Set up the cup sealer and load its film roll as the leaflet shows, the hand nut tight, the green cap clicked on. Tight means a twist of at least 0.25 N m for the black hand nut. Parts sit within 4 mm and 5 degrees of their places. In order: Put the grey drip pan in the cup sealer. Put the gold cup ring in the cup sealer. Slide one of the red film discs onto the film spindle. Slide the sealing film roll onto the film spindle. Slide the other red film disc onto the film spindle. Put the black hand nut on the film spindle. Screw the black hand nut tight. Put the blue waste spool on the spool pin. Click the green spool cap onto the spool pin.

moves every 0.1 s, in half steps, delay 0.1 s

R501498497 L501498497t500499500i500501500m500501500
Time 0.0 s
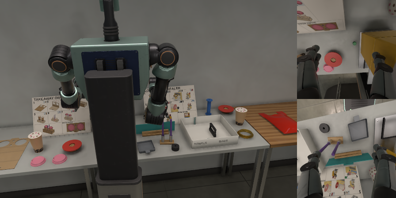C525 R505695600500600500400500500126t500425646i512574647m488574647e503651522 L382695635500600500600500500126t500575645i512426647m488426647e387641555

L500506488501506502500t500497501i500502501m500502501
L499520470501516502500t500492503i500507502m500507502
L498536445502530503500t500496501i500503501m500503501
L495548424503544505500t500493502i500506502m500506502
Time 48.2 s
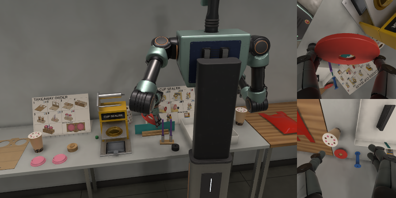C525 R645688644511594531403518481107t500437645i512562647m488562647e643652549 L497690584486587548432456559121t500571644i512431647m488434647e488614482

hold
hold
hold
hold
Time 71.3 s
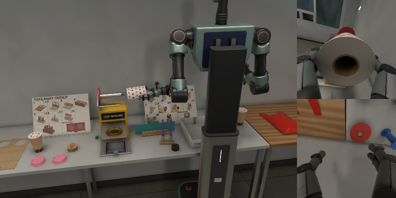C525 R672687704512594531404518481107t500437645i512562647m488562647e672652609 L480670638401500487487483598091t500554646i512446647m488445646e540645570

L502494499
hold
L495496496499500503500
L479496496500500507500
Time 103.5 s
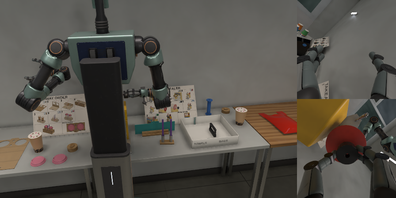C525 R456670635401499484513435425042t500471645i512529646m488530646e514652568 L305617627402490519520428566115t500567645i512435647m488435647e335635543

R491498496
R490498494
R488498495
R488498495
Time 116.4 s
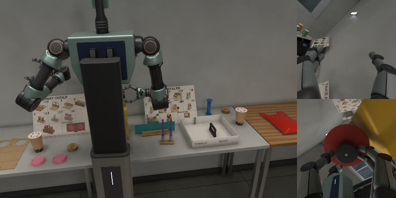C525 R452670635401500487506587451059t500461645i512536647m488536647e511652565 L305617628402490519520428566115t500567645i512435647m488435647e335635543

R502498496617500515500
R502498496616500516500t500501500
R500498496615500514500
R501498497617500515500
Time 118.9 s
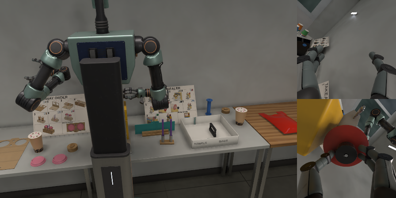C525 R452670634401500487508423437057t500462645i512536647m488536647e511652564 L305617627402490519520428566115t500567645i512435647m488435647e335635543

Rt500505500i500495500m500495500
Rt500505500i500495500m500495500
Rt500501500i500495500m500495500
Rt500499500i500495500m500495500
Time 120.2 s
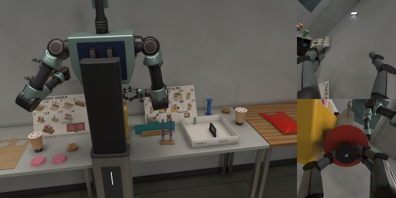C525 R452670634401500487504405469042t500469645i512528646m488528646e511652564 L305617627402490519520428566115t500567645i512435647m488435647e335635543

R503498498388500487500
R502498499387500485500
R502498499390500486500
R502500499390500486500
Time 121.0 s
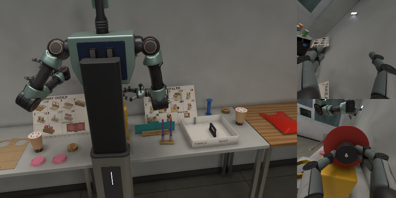C525 R452670635401500487488486598042t500469645i512528646m488529646e511652565 L305617627402490519520428566115t500567645i512435647m488435647e335635543

R503502498387500485500
R503502498387500485500
R503502498390500486500
R503502498388498487500
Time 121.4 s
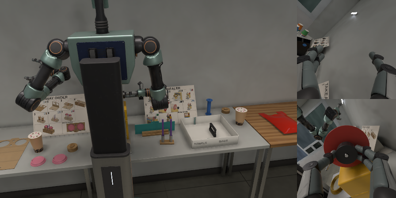C525 R452670635401500487491564576042t500469645i512528646m488528646e511652565 L305617627402490519520428566115t500567645i512435647m488435647e335635543

R503502498387498485500
R502502496387500485500
R502502496390500486500
R504502495388500487500
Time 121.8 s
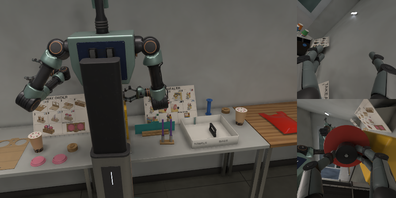C525 R451670635401500487498599515042t500469645i512528646m488528646e511652565 L305617627402490519520428566115t500567645i512435647m488435647e335635543

R504502495387500485500
R503502494387500485500
R503500494387500485500
R503500494387500485500
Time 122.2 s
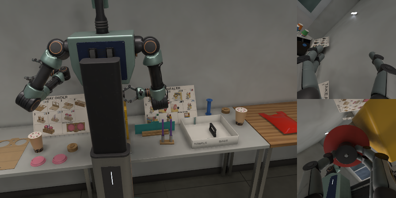C525 R451670635401500487510571430042t500469645i512528646m488528646e511652565 L305617628402490519520428566115t500567645i512435647m488435647e335635543

R503500494388500487500
R503500494411500490500
R504500495456500496500
hold
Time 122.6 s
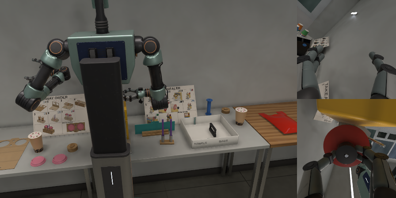C525 R451670635401500487513518403042t500469645i512528646m488528646e511652565 L305617628402490519520428566115t500567645i512435647m488435647e335635543

hold
R504498495503500501500t500524493i500482495m500481495
R504498495507500500500t500508499i500494499m500493499
R504498495515500503500t500499500i500501500m500501500
R502498496528500504500t500498500i500502500m500502500
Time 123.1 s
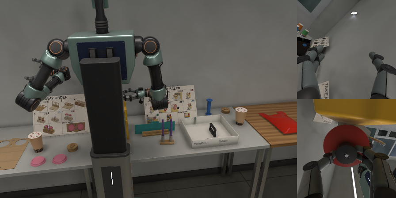C525 R452670634401500487513518402043t500468645i512528646m488529647e511652565 L305617628402490519520428566115t500567645i512435647m488435647e335635543

R502498496552500506500t500498500i500503500m500503500
R501498497575500509500t500497500i500504500m500504500
R501498497595500512500t500495500i500507500m500507500
R501496497609500513500t500495500
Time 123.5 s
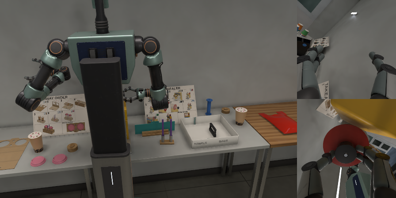C525 R452670634401500487511559420051t500464645i512532646m488532647e511652565 L305617627402490519520428566115t500567645i512435647m488435647e335635543

R501498497615500514500t500498500m500504500
R501498497615500514500t500501500
R501498497616500516500
R502498496616500516500t500501500
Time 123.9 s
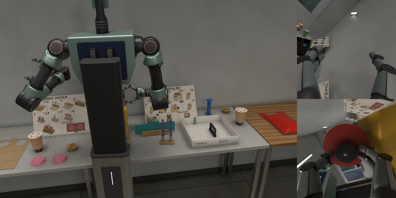C525 R452670634401501487502600492059t500461645i512536646m488537647e511652564 L305617627402490519520428566115t500567645i512435647m488435647e335635543

R502498496616500516500
R501498497615500514500
R501500497616500516500
R501500497615500514500
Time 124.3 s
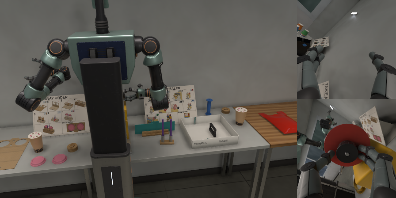C525 R452670634401500487491571570058t500462645i512537646m488537647e511652564 L305617627402490519520428566115t500567645i512435647m488435647e335635543

R501500497616500516500
R501500497617500515500
R501498497616500516500
R501498497617500515500
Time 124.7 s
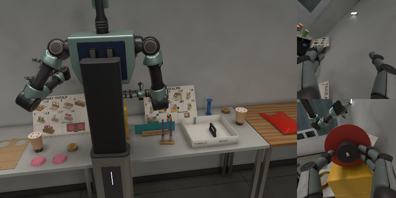C525 R452670634401500487487503599058t500462645i512537646m488537647e511652564 L305617627402490519520428566115t500567645i512435647m488435647e335635543

R502500499615500514500
R502500499617500515500
R502498499615500514500
R502498499615500514500
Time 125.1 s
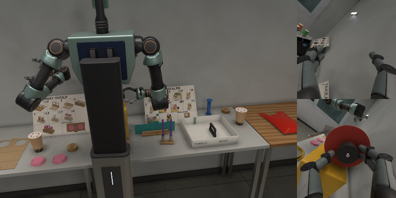C525 R452670634401500487493418558058t500462645i512537646m488537647e511652564 L305617627402490519520428566115t500567645i512435647m488435647e335635543

R502500499615500514500
R501500497616500516500
R501498497615500514500
R500498500609500513500
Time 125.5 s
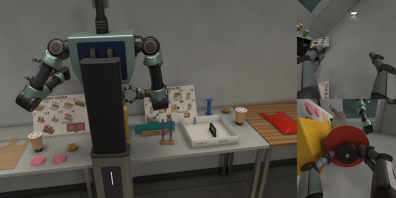C525 R452670634401499487504403476058t500462645i512537646m488537647e511652564 L305617628402490519520428566115t500567645i512435647m488435647e335635543

R502498499568500509500
hold
R501498497504500500500
hold
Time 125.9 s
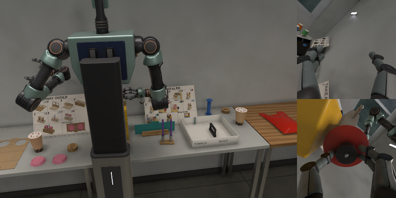C525 R452670634401499487508421440058t500462645i512537646m488537647e511652565 L305617628402490519520428566115t500567645i512435647m488435647e335635543

hold
Rt500504500i500496500m500496500
Rt500505500i500495500m500495500
Rt500505500m500495500
Rt500505500i500495500m500495500
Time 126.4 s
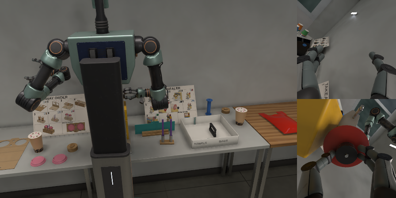C525 R452670634401500487508421439053t500464645i512534646m488534647e511652564 L305617627402490519520428566115t500567645i512435647m488435647e335635543

Rt500500501i500495500m500495500
Rt500499500i500495500m500495500
Rt500502500i500499500m500499500
Rt500514496i500492498m500492498
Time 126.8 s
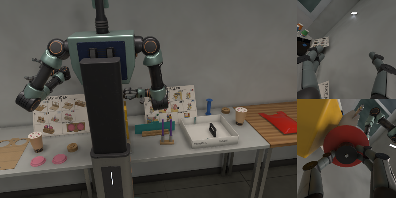C525 R452670634401500487508421440048t500465646i512530647m488530647e511652564 L305617627402490519520428566115t500567645i512435647m488435647e335635543

Rt500526492i500484496m500483495
Rt500533487i500477492m500476492
R503498498496500500500t500531488i500477493
R502498496473500497500t500532488i500476493m500476492
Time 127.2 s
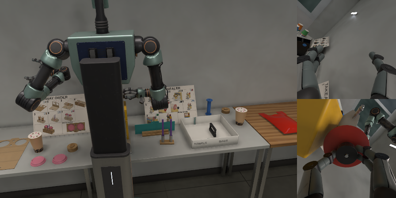C525 R451670634401500487508420441043t500469645i512528646m488529646e511652565 L305617628402490519520428566115t500567645i512435647m488435647e335635543

R502498496447500492500t500531488
R502498496420500489500
R502498496398500488500
R503498498390500486500
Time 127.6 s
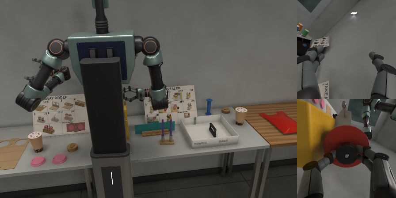C525 R451670634401500487501400492043t500469645i512528646m488529646e511652564 L305617628402490519520428566115t500567645i512435647m488435647e335635543

R503498498391500485500
R503498498391500485500
R503498498390500486500
R502500499388500487500
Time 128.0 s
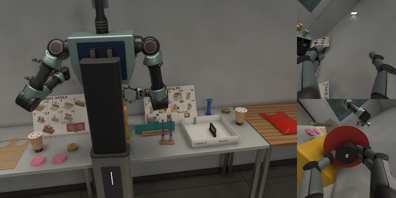C525 R451670634401500487492420559043t500469645i512528646m488529646e511652564 L305617627402490519520428566115t500567645i512435647m488435647e335635543

R502500499390500486500
R503500498391500485500
R503500498389500484500
R503500498390500486500
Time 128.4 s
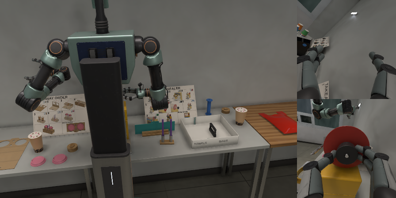C525 R451670634401500488488499599043t500469645i512529646m488529646e511652564 L305617627402490519520428566115t500567645i512435647m488435647e335635543

R503502498390500486500
R503502498390500486500
R502502496390498486500
R502502496388498487500
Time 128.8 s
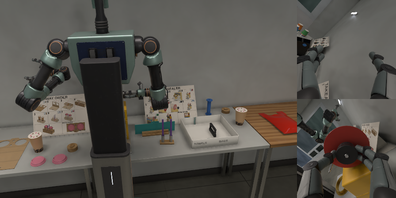C525 R451670635401500487491572569043t500469645i512529646m488529646e511652565 L305617627402490519520428566115t500567645i512435647m488435647e335635543

R502502496390500486500
R502502496410500488500
R504502495428500491500
R504502495445500493500
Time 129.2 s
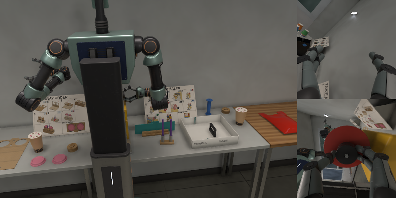C525 R451670635401500487499599513043t500469645i512528646m488529646e511652565 L305617628402490519520428566115t500567645i512435647m488435647e335635543

R504500495458500495500
R504500495477498497500
R503500494493498500500
hold
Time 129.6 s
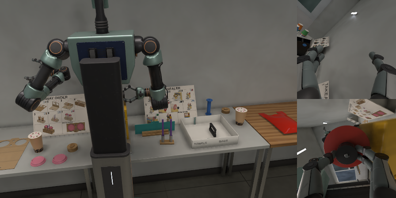C525 R451670635401500487502599488043t500469645i512528646m488529646e511652565 L305617628402490519520428566115t500567645i512435647m488435647e335635543

hold
R503500494480500498500
R504502495463500496500
R504502495455500494500
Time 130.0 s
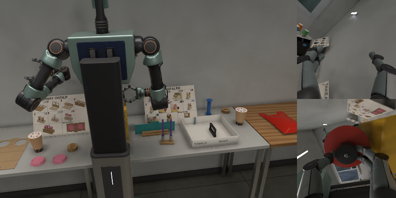C525 R451670635401500487503598479043t500469645i512528646m488529646e511652565 L305617628402490519520428566115t500567645i512435647m488435647e335635543

R503502494458500495500
R504502495473500497500
hold
R503500494
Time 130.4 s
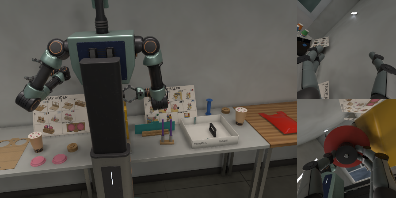C525 R451670635401500487506590457043t500469645i512528646m488529646e511652565 L305617628402490519520428566115t500567645i512435647m488435647e335635543

hold
Rt500524493i500482495m500481495
R501500495t500508498i500494499m500494499
Rt500499500i500501500m500501500
R501500495t500498500i500502500m500502500
R502500496t500498500i500503500m500503500
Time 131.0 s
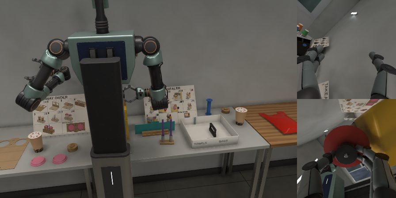C525 R451670635401500487506590456047t500466645i512530646m488530646e511652565 L305617627402490519520428566115t500567645i512435647m488435647e335635543

R503500498t500497500i500504500m500505500
R509498499t500489500i500513500m500513500
R523498500t500487500
R544498504t500493500
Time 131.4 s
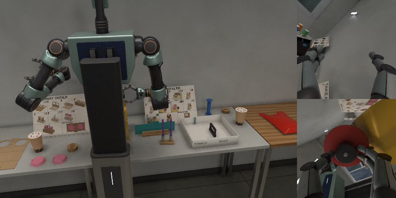C525 R453670635401500487506590456067t500456645i512540647m488540647e513652565 L305617628402490519520428566115t500567645i512435647m488435647e335635543

R573504510502498492500i500504500
R598512517506496483500t500501500i500502500
R602520528514492464500
R598528540520490447500
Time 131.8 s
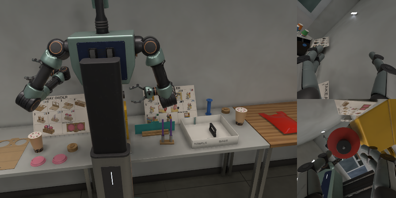C525 R469673638402510485516590459072t500454645i512543647m488543646e523649568 L305617627402490519520428566115t500567645i512435647m488435647e335635543

R585528546521492441500
R577522545521494444500
R559514537516498456500
R542506524511500468500
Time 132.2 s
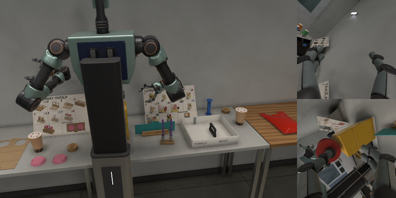C525 R489680649417553485555579475072t500454645i512544646m488544646e536643578 L305617628402490519520428566115t500567645i512435647m488435647e335635543

R523502512506500483500
hold
hold
hold
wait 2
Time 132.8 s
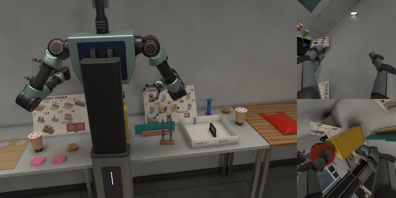C525 R492680651421560487561575477072t500454645i512544646m488544646e537643579 L305617628402490519520428566115t500567645i512435647m488435647e335635543

R498498497
hold
R498498497
hold
hold
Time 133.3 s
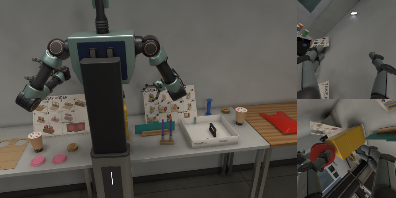C525 R491680650421560487561576477072t500454645i512544646m488544646e537643579 L305617627402490519520428566115t500567645i512435647m488435647e335635543

hold
B502494500
B506484500
R504500500 B510473500
B514463500
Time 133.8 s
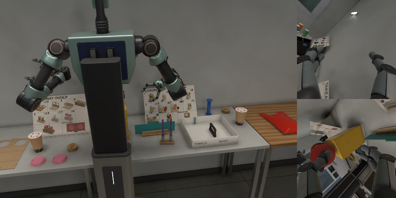C525 R494680652421560487562575477072t500454645i512544646m488544646e543643581 L307617628402491519520427566115t500567645i512435647m488435647e341635545

B518453500
B520447501
B522442501
B524438501
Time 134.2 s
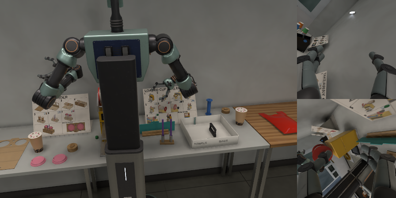C525 R516680661421560487561576477072t500454645i512544646m488544646e564643590 L329617637402490519520428566115t500567645i512435647m488435647e362635554

B524437500
B522440500
B521443500
B520448500
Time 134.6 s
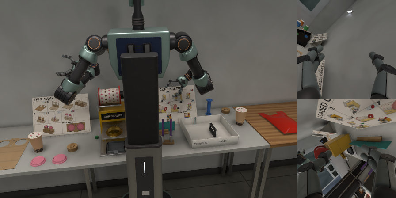C525 R539680670421560486561576477072t500454645i512544646m488544646e584643598 L352617647402490519520428566115t500567645i512435647m488435647e382635562

B517456500
B513466500
B509475501
B505486501
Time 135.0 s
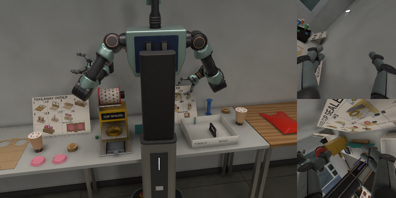C525 R560680679421560486561576477072t500454645i512544646m488544646e606643607 L374616656402490519520428566115t500567645i512435647m488435647e403634571

hold
hold
hold
hold
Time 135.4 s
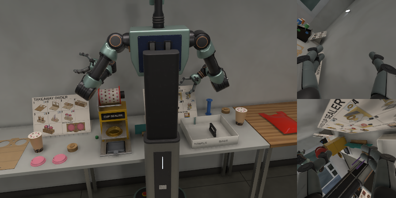C525 R561680679421560486561576477072t500454645i512544646m488544646e607643608 L375617656402490519520428566115t500567645i512435647m488435647e404634571

hold
hold
hold
hold
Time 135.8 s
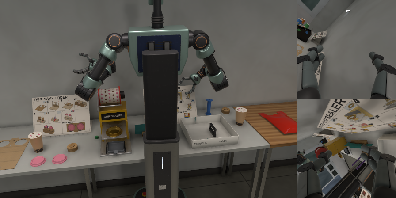C525 R561680680421560486561576477072t500454645i512544646m488544646e607643608 L375617656402490519520428566115t500567645i512435647m488435647e405635571

hold
R520502507499502491500
R546506519501504481500
R574510531499506470500
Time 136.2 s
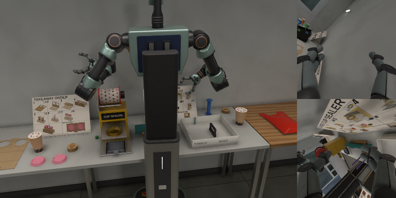C525 R563681680422562487563574477072t500454645i512544646m488544646e608642609 L375617656402490519520428566115t500567645i512435647m488435647e405635571

R595514539498508462500
R607514544500510456500
R608512541501512453500
R608510539502514452500
